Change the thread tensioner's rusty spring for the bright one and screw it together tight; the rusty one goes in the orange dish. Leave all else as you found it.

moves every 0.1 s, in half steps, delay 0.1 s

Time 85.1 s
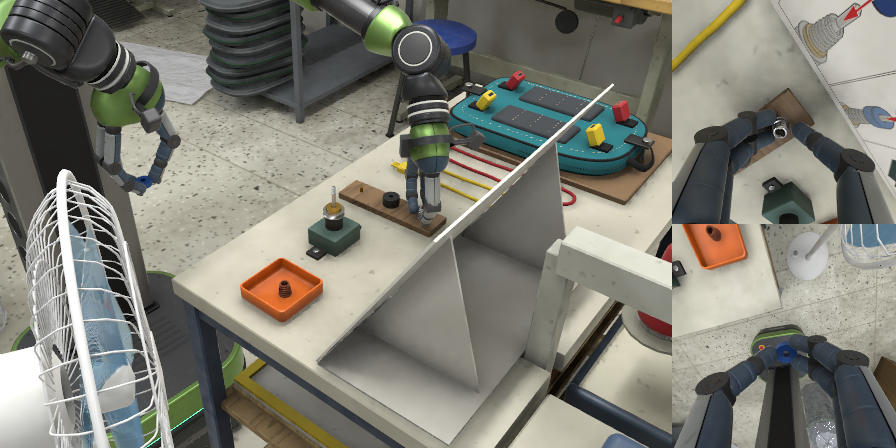C536 R438619443500600500424500435011t500486645i512513646m488513646e359583486 L534652471500600500514500401015t500516645i512484646m488485647e470561539

Lt500495500i500504500m500505500
Lt500498499i500501499m500501499
Lt500495497i500504498m500504498
Lt500491496i500507497m500506497
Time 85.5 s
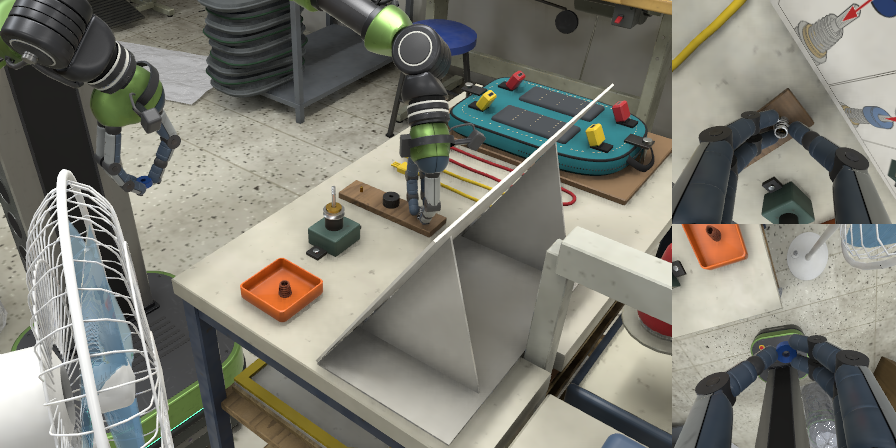C536 R438619443500600500424500435011t500486645i512513646m488513646e359583486 L534652471500600500514500401009t500513646i512486647m488488647e470561539

Lt500490496i500508497m500507497
L498494502
L498484502i500509497
L496468502t500494497i500508497m500505498
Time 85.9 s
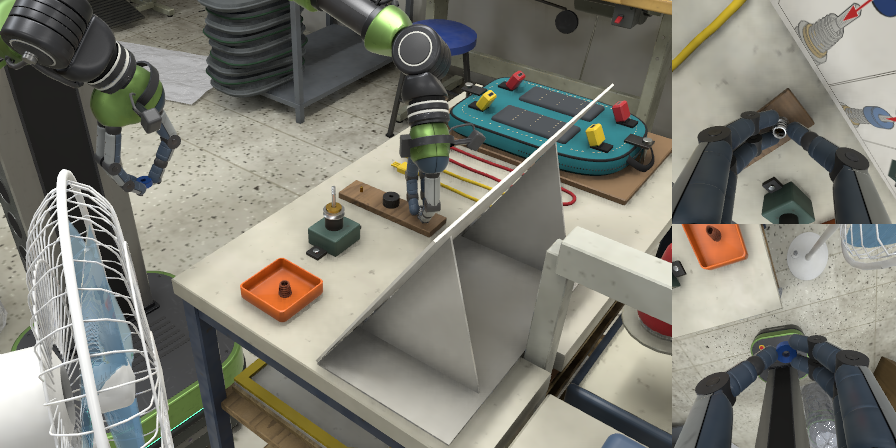C536 R438619443500600500424500435011t500486645i512513646m488513646e359583486 L534652471500600500514500401006t500511644i512486646m488489646e470561539

L496446502t500495498i500506498m500504499
L496424502
L492402500
L486388498t500494498i500507498
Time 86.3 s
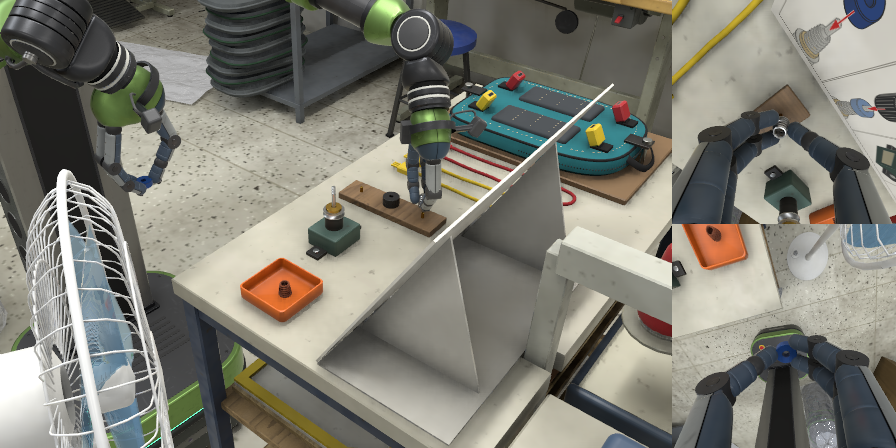C536 R438619443500600500424500435011t500486645i512513646m488513646e359583486 L534645471500600500514500401007t500512644i512486646m488489646e466565541

L464388491t500493497i500508497m500506498
L440400484t500492497i500509497
L413426475
L395452469
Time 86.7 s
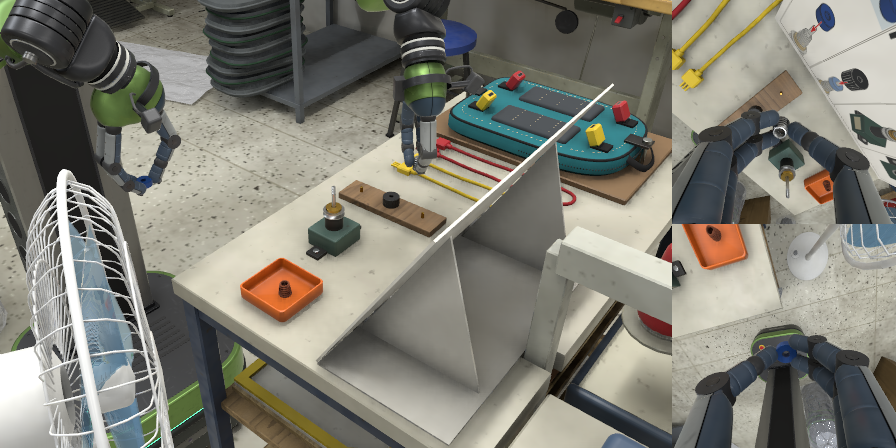C536 R438619443500600500424500435011t500486645i512513646m488513646e359583486 L529627470500600500514500401006t500512645i512487646m488490646e461569544

L383478464i500508497
L381494462
L391510467t500495498i500506498m500503499
L409520471
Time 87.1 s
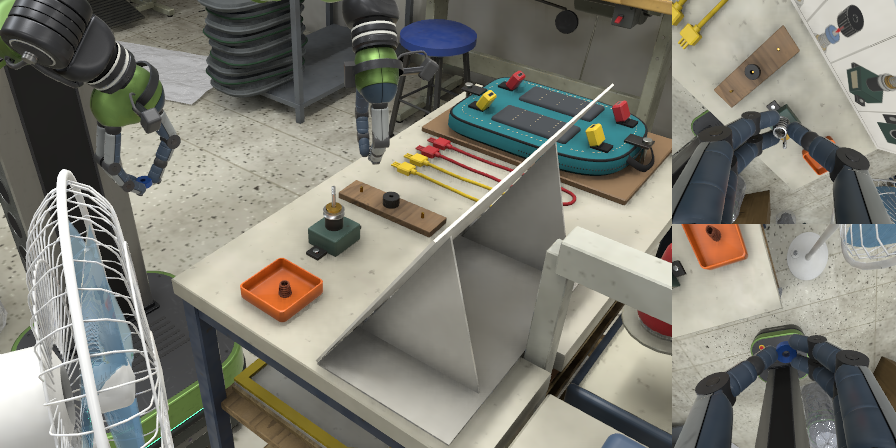C536 R438619443500600500424500435011t500486645i512513646m488513646e359583486 L512622464500600500514500401006t500512645i512487646m488490646e451574545

L439530482
L468532491
L486526500
hold
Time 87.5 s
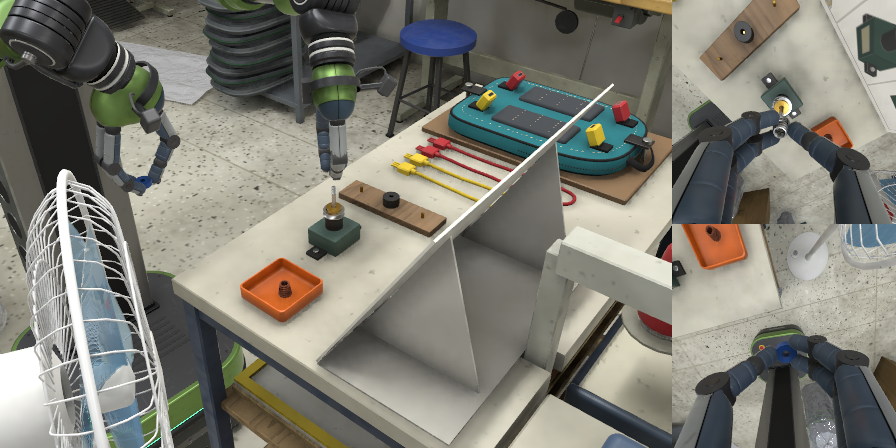C536 R438619443500600500424500435011t500486645i512513646m488513646e359583486 L500626460500600500514500401007t500512645i512487646m488489646e445577546

hold
hold
hold
L500508500
L500518500
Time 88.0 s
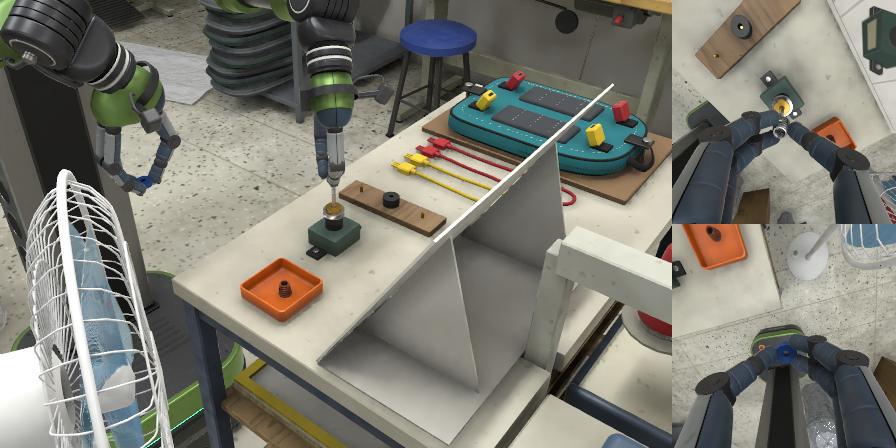C536 R438619443500600500424500435011t500486645i512513646m488513646e359583486 L499628460500600500514500401007t500512645i512487646m488489646e444577547

L500526502
Rt500508497 L500530502
L500532502
L500534502
